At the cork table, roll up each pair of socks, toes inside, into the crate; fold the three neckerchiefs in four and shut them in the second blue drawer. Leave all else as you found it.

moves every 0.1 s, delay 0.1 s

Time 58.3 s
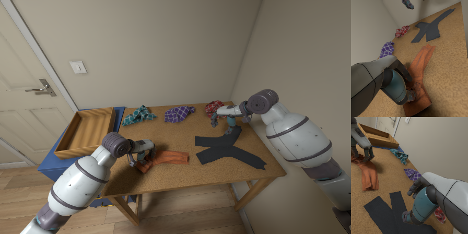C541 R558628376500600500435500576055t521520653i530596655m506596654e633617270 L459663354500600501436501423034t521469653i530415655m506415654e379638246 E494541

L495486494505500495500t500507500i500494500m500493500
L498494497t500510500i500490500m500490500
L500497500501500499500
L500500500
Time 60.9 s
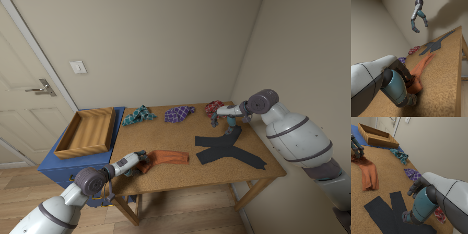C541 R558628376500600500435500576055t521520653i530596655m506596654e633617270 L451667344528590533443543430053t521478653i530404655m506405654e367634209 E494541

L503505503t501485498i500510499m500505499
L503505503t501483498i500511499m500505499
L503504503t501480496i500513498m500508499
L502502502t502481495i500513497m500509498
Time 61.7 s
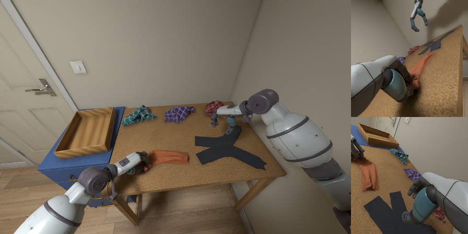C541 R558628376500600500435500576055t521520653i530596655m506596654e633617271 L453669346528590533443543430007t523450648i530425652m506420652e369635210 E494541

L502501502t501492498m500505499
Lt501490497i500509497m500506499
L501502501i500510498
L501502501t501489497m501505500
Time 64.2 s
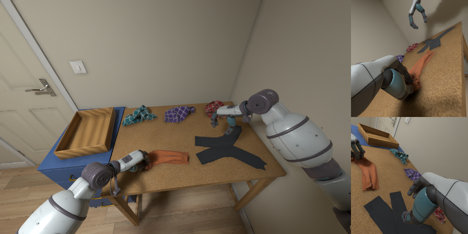C541 R558628376500600500435500576055t521520653i530596655m506596654e633617271 L454668347522593528441536428001t523450651i530428654m505429654e371638215 E494541

L504491506488500510500
L504492506489501510500
L505493507489503509500
L506494509490505509500
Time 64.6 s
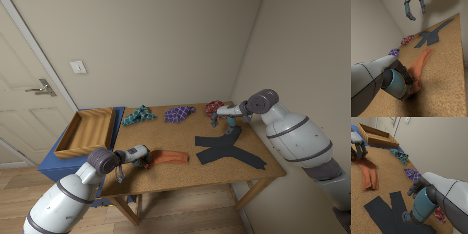C541 R558628376500600500435500576055t521520653i530596655m506596654e633617270 L455665349510599513437516424000t523450651i530428654m506430653e373638229 E494541

L507495510490505509500
L508495510490505509500
L508496510490506509500
L509497511490506509500
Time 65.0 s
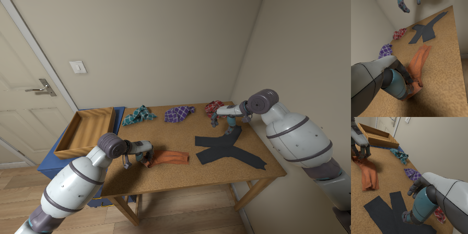C541 R558628376500600500435500576055t521520653i530596655m506596654e633617270 L458663352497600499431497428000t523450651i530429654m506430653e376636246 E494541

L509498511490506510500
L509499510491506510500
L509500509492507510500
L509501508493507510500
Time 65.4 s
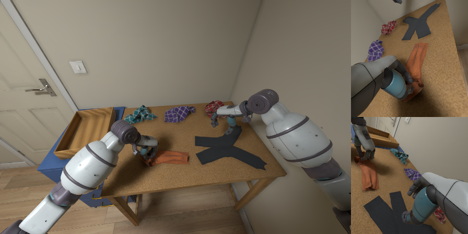C541 R558628376500600500435500576055t521520653i530596655m506596654e633617270 L461662356483598486427478436000t523450651i530429654m506430653e382633263 E494541

L510502508493507510500
L510504507493507510500
L510505507493508510500
L510506507493508510500
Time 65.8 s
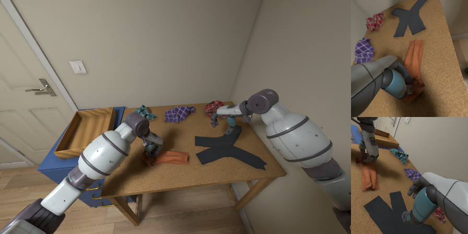C541 R558628376500600500435500576055t521520653i530596655m506596654e633617271 L464662358468592479425462446000t523450651i530429654m506430653e389630276 E494541

L510506507493507509500t502481493
L508506505494506507500
L506504504496504505500
Lt501480492i499515494
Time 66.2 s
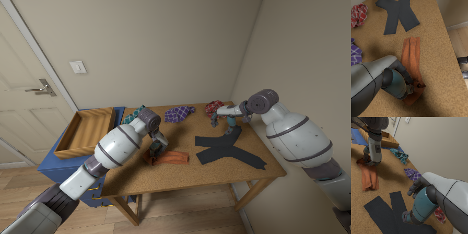C541 R558628376500600500435500576055t521520653i530596655m506596654e633617270 L467664361454585474426447458000t523450651i530429654m506431653e396627286 E494541

L501500501500501501500
Lm500506497
Li500516494
hold
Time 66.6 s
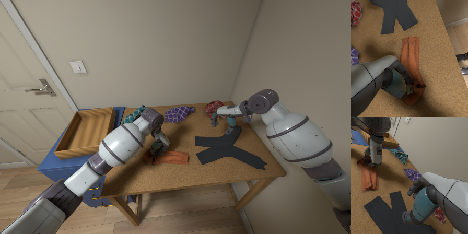C541 R558628376500600500435500576055t521520653i530596655m506596654e633617270 L468665361451583474426445461000t522450651i529429654m506431653e398626288 E494541

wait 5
L504502500499503501500
L508504501499506502500t501483493i500514495m501506498
L509505501500507500500t501486495i500512496m501504499
L508503501501506497500t501488496i500511497
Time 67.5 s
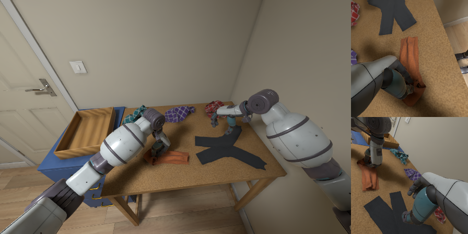C541 R558628376500600500435500576055t521520653i530596655m506596654e634617270 L469666361449583476426444464000t522450652i529429654m506431653e399626289 E494541

L505501501503504493500t500493497i500507497m500502499
L502499501504502490500t499500500i500502499m500499500
L500500500505500489500t499509501i500495500m500493500
L501500500504500489500t499507502i500497501m500496501
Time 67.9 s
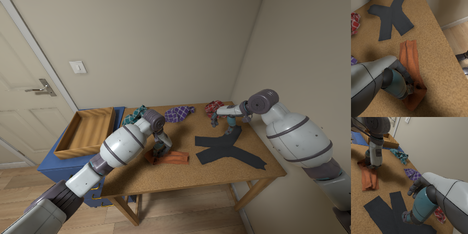C541 R558628376500600500435500576055t521520653i530596655m506596654e633617270 L472666362455587481419451467001t522451652i530429654m506430654e398627287 E494541

L503500501504500490500t499510501i500494501m500494501
L504499502504500490500t500504501i500498501m500498501
L504499502504500490500t500505500i500495500m500496500
L503500501504500490500t500499500i500499500m500500499
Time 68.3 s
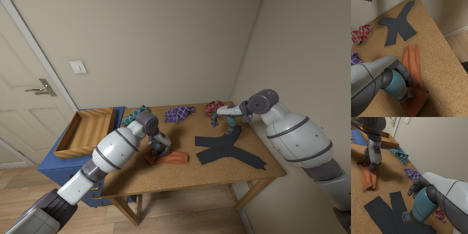C541 R558628376500600500435500576055t521520653i530596655m506596654e633617270 L473666363468594487413465464016t521461653i530424655m506424655e394630281 E494541

L502500501505500490500t500503500i500497500m500497500
L502500500505500490500t500500499i500500499m500499500
L501499500504500490500t500504500i500496500m500496501
L499499500504500490500t500501500i500499500m500499500
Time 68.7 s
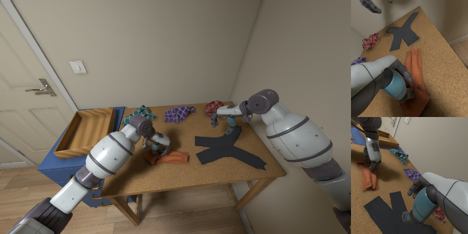C541 R558628376500600500435500576055t521520653i530596655m506596654e633617270 L475666363482598493409480463021t521463653i530422655m506422654e392633275 E494541

L496494499504500490500t500505500i500496500m500496500
L494488497504500489500t501503500i500499500m500499500
L492480496505500489500t501505500i500496500m500495500
L489478495505500490500t500501500i500499500m500499500
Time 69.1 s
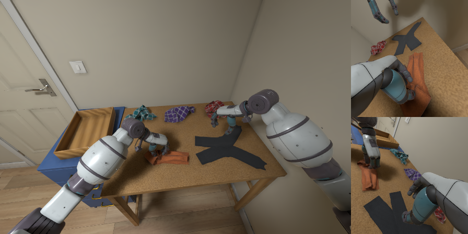C541 R558628376500600500435500576055t521520653i530596655m506596654e633617270 L475664363496600498408496462028t521467653i530419655m506419655e388635268 E494541

L491479496503500491500t500503500i500496500m500496500
L493485497502500494500t500506500i500493500m500494500
L496492499501500497500t500509500i500490500m500490500
Lt500511500i500489500m500489500
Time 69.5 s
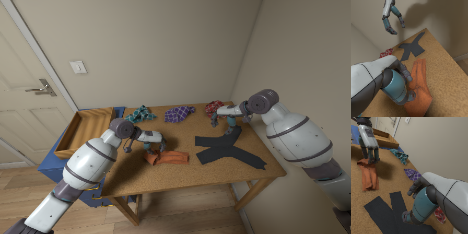C541 R558628376500600500435500576055t521520653i530596655m506596654e634617270 L472656362508600504408509462035t521470653i530415655m506415655e383635262 E494541

Lt500510500i500490500m500489500
Lt500507500m500493500
hold
hold
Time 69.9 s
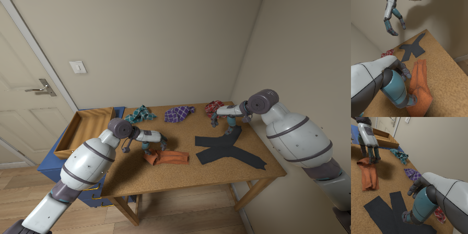C541 R558628376500600500435500576055t521520653i530596655m506596654e633617270 L471655362509600504408510462059t521482653i530402655m506402655e382635262 E494541

hold
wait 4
L499500500499497501500t500499500i500501500m500502500
L497501500498494503500t500496500i500502500
L495503500497492505500t500498500i499500500m500501500
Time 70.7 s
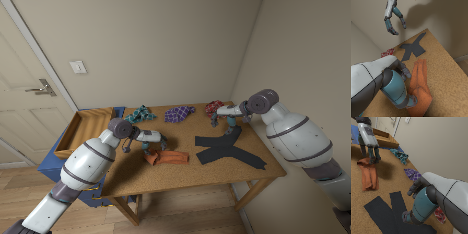C541 R558628376500600500435500576055t521520653i530596655m506596654e633617270 L471655362508600503409509460061t521483653i530402655m506401655e383635262 E494541

L494505500497491506500t500493500i500503500m500501500
L494507500497490506500t500499500i500502500m500502500
L496509500497490506500t500496500i500505500m500505500
L498511500496491506500t500496500i500505500m500506500
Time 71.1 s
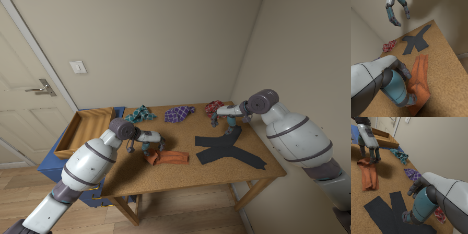C541 R558628376500600500435500576055t521520653i530596655m506596654e633617270 L468657362500600499415500448054t521478653i530404655m506403655e383635262 E494541

L499512500497492506500t500496500i500505500m500506500
L500516500498495505500t500496500i500505500m500505500
L500519500499498503500i500503500m500502500
L500518500t500491498i500507499m500503499
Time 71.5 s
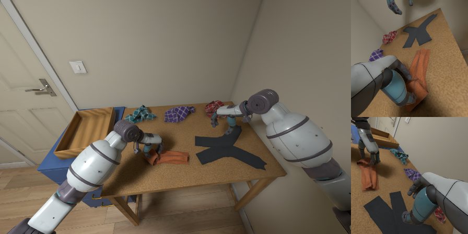C541 R558628376500600500435500576055t521520653i530596655m506596654e633617270 L467663361493600495420491440043t522474653i530410655m506410655e385636263 E494541

L500513500t500499500i500501500m500501500
L500508500500500500500t500499500i500502500m500502500
L500503500t500498500i500502500m500503500
Lt500497500
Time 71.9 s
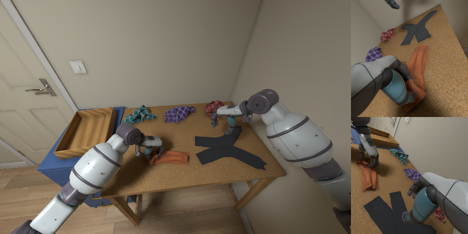C541 R558628376500600500435500576055t521520653i530596655m506596654e633617270 L467668362493600494420490440037t521471653i530413654m506412655e385637262 E494541

Lt500498500
hold
Lm500501500
Lt500497500i500502500m500502500
Lt501493498i500505499m500503499
Lt501485497i500509498m500506499
Lt502478494i500514496m500508498
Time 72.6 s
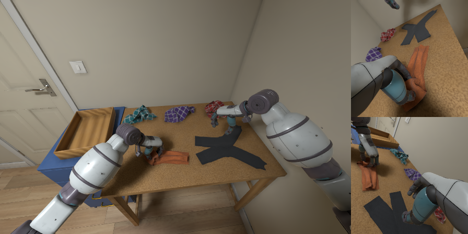C541 R558628376500600500435500576055t521520653i530596655m506596654e633617270 L467668361492600494420491440030t522467653i530417654m506416654e385637261 E494541

Lt502480494i500513496m500508498
L499501500t501485495i500510497m500507498
L499501500500500501500t501489497i500508498m500505499
Li499509498
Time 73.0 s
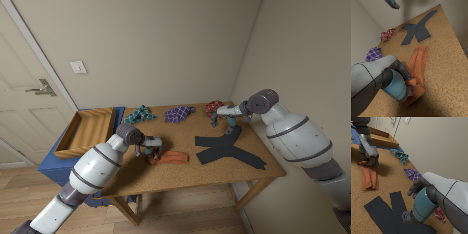C541 R558628376500600500435500576055t521520653i530596655m506596654e633617270 L467668361492600494420491440005t523452649i530427651m506425652e385637261 E494541

Lt501488496i499510498m500504500
Lt501487495i499511497m500505499
Lt501486495i500512496m500505499
Lt501485495i500512496m500505499
hold
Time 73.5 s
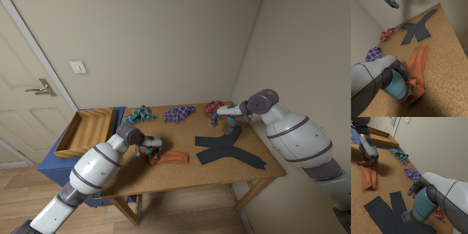C541 R558628376500600500435500576055t521520653i530596655m506596654e633617270 L467668361492599494421490440003t523452650i530428653m506429652e385637262 E494541

Lt501484495i500513496
Lt501483494i500514496m500505498
hold
Lt501482493i499515495m501506498
hold
hold
Lt502481493
Li500515494m500506498
hold
hold
hold
Lt501480492
hold
Li499516494
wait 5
L498496499499499500500
L495491498499498500500
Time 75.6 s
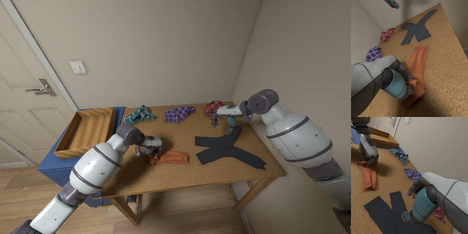C541 R558628376500600500435500576055t521520653i530596655m506596654e633617270 L467668361492599494421490440002t523452651i531429654m506430653e385637262 E494541

L493486496500497500500
L491485494500496500500m500506497
L491484492500496500500
L491484492500496499500
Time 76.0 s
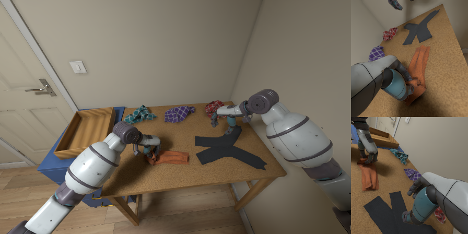C541 R558628376500600500435500576055t521520653i530596655m506596654e633617270 L464663360492599493423489437002t523452651i531429654m506431653e383636261 E494541

L491485491500496500500e494499491
L490487489500497500500
L490488487500497500500
L490490486499497500500
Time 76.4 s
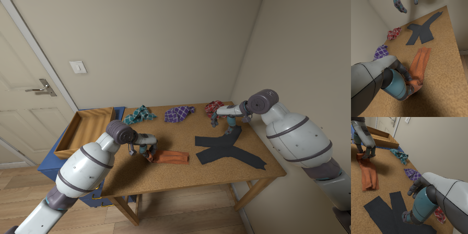C541 R558628376500600500435500576055t521520653i530596655m506596654e633617270 L461657356493600493426490433002t523452651i531429654m506431653e380635257 E494541

L492492489
L494494492500499500500
L497498496500499500500
L499499498
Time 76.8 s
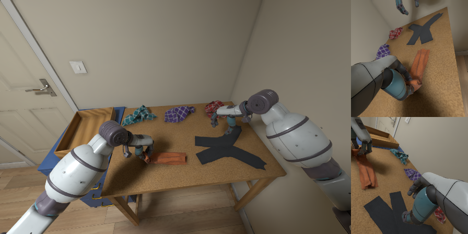C541 R558628376500600500435500576055t521520653i530596655m506596654e633617271 L457654352493600493428490431002t523452651i531429654m506431653e376634254 E494541

hold
hold
hold
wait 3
L501500502498502502500
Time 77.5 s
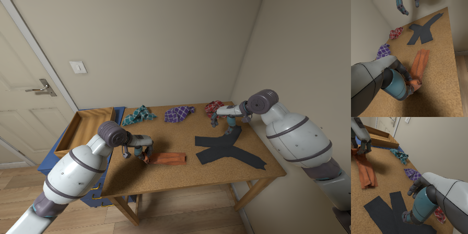C541 R558628376500600500435500576055t521520653i530596655m506596654e633617270 L457654351493599493429490430002t523452651i531429654m506431653e376634253 E494541

L503500503497504504500
L505500505496506506500
L507501506495508507500
L507501506494508508500
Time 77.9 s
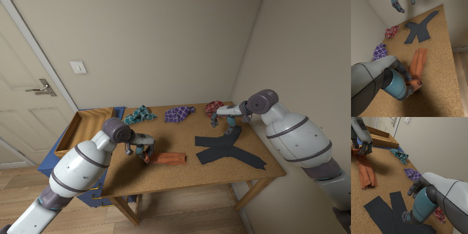C541 R558628376500600500435500576055t521520653i530596655m506596654e633617271 L458654352486598489426483435002t523452651i531429654m506431653e377633258 E494541

L507500505493508508500
L507501505494508508500
L508501505494508508500
L508501505494508508500
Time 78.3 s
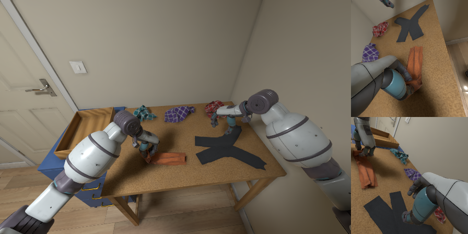C541 R558628376500600500435500576055t521520653i530596655m506596654e633617271 L460654354474595483421469447002t523452651i531429654m506431653e382630270 E494541

L508501505494508508500
L508504505495508508500
L509506504496509508500
L510508503496509508500
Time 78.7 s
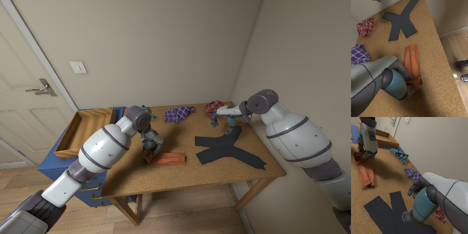C541 R558628376500600500435500576055t521520653i530596655m506596654e633617270 L463655356461590480420456459002t523452651i531430654m506431653e387627280 E494541

L510509503496508509500
L510511503496508509500
L510511504497509508500e510490520
L511511503497508506500e505488518
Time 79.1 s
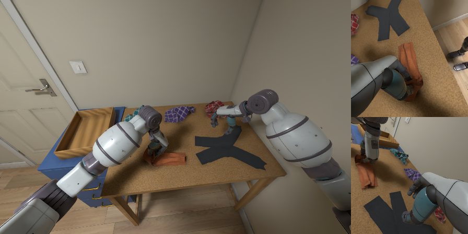C541 R558628376500600500435500576055t521520653i530596655m506596654e633617271 L467659357448583481422444471002t523452652i531430654m506431653e394625287 E494541

L510511503499508504500e503489514
L510512502499508502500e506495508
L510513501499507501500t501479492e508499505
L509511501500506501500
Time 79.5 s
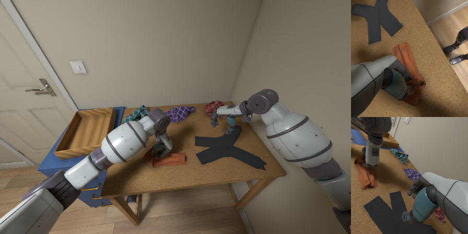C541 R558628376500600500435500576055t521520653i530596655m506596654e633617271 L470663358441579485423439481002t523452652i531430654m506431653e396621293 E494541

L507507501500504501500
L503504501
L501502500
hold
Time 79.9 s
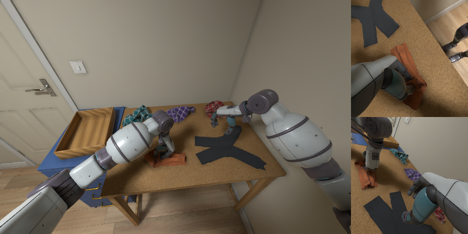C541 R558628376500600500435500576055t521520653i530596655m506596654e633617270 L473666359439579488423438485002t523452652i531430654m506431653e399621295 E494541

hold
hold
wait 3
L500499500501501497500t501483494i499513496m501504499
L500498500502501493500t500484495i499512496
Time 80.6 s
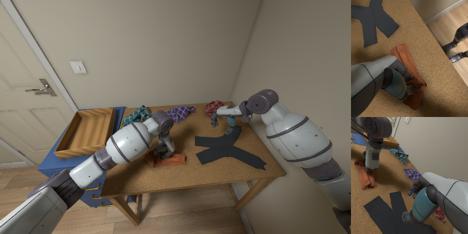C541 R558628376500600500435500576055t521520653i530596655m506596654e633617270 L473666359440579488423439485002t523452652i531430654m506431653e399621295 E494541

L500498500502500490500t500489496i499509497m500502499
L500498500502500488500t499498499i499502499m500498500
L501499500503500487500t498507501i499494500m500492501
L500499500503500486500t498505501i500497500m500496501
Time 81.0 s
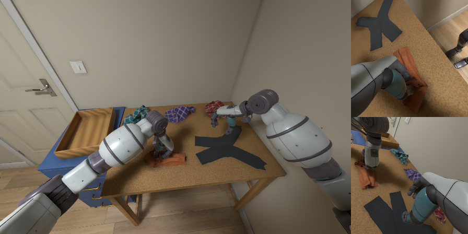C541 R558628376500600500435500576055t521520653i530596655m506596654e633617270 L474666359452587491414451484004t523454652i530429654m506430654e395623291 E494541

L502500500503500486500t499508501i500494500m500493501
L502499501503500487500t500504500i500498500m500498500
L503500500503500487500t500505500i500495500m500495500
L503499500503500486500t500501500i500499500m500499500
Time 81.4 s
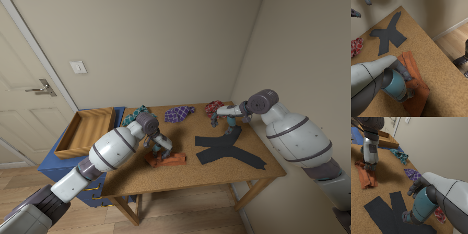C541 R558628376500600500435500576055t521520653i530596655m506596654e633617270 L475666359469595495407469482017t521461653i530424654m506423654e390625283 E494541

L502500500502500486500t500504500i500496500m500496500
L501500501502500486500t500502500i500498500m500498500
L502501501503500487500t500505500i500495500m500495500
L501501500503500487500t500502500i500498500m500499500
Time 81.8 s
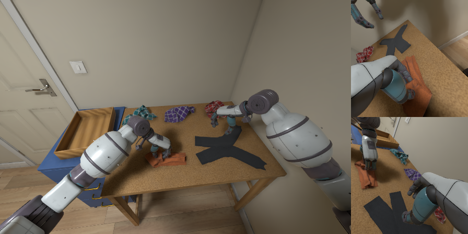C541 R558628376500600500435500576055t521520653i530596655m506596654e633617270 L477665360488599498402488481024t521464653i530420654m506420654e386629276 E494541

L499499499503498488500t500504500i500495500m500496500
L496497499503495489500t500502500i500498500m500499500
L494492498503492490500t500505500i500495500m500495500
L491487497503490491500t501502500i500499500m500498500
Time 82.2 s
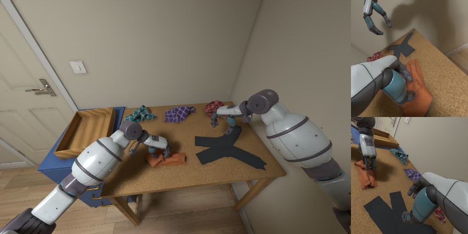C541 R558628376500600500435500576055t521520653i530596655m506596654e633617270 L477665360505600502403505477032t521468653i530416654m506416655e383632268 E494541

L486482496503489492500t501504500i500496500m500495500
L484480496503490492500t500502500i500499500m500498500
L486482497502492493500t500505500i500495500m500495500
L490487498501494496500t500507500i500493500m500493500
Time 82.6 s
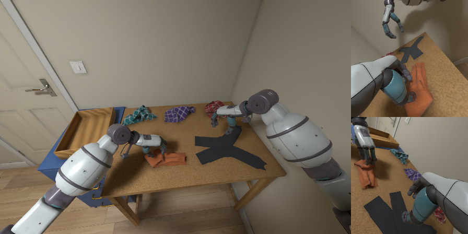C541 R558628376500600500435500576055t521520653i530596655m506596654e633617270 L472657359516599507408517464039t521471653i530413654m506412655e378633258 E494541

L495493499500497498500t500510500i500490500m500491500
Lt500509500i500491500m500492500
L500501500500500500500
hold
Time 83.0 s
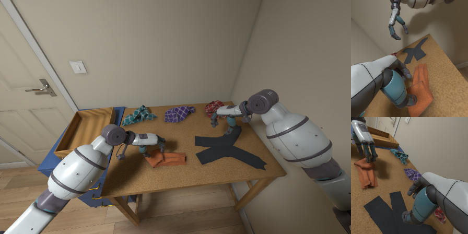C541 R558628376500600500435500576055t521520653i530596655m506596654e633617270 L470655358518598508411520460059t521481653i530402654m506402655e375633255 E494541

Lm500499500
hold
L499500500500499499500i500501500
L495500499501496498500
L491501497502493497500t500499500m500501500
